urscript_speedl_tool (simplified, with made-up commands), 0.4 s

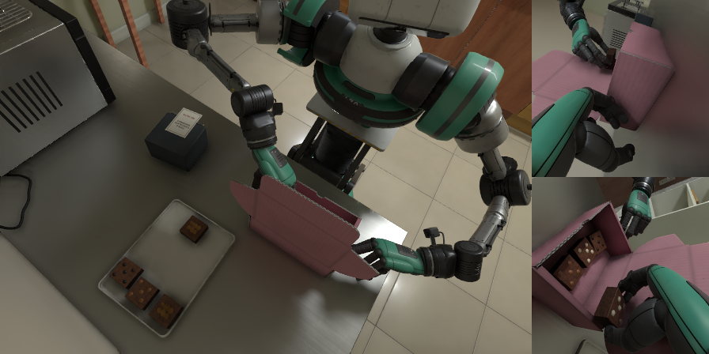R 48 573 273, -27 87 -41, 84 0 -55, 42, tips 15 18 124, 24 77 125, 6 74 125, -10 42 57, -22 41 52. L 253 651 151, -64 70 -32, 75 46 -49, 30, tips 15 -24 124, 24 -69 125, 6 -69 125, -10 -40 66, -22 -39 60. Base. Camera 1586, 7 86 51, 100 -8 0

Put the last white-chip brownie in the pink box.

right: speedl(in_tool([0.006, 0.215, 0.021, 0.00, 0.00, 0.00]), a=5)
right: rq_move(183)
right: set_thumb([0.000, 0.000, 0.000])
right: set_index([0.000, 0.000, 0.000])
right: set_middle([0.000, 0.000, 0.000])
right: set_ring([0.000, 0.000, 0.000])
right: set_little([0.000, 0.000, 0.000])
left: speedl(in_tool([0.000, 0.000, 0.000, 0.00, 0.00, 0.00]), a=5)
left: rq_move(176)
left: set_thumb([0.000, 0.000, 0.000])
left: set_index([0.000, 0.000, 0.000])
left: set_middle([0.000, 0.000, 0.000])
left: set_ring([0.000, 0.000, 0.000])
left: set_little([0.000, 0.000, 0.000])
set_base([0.000, 0.000, 0.000])
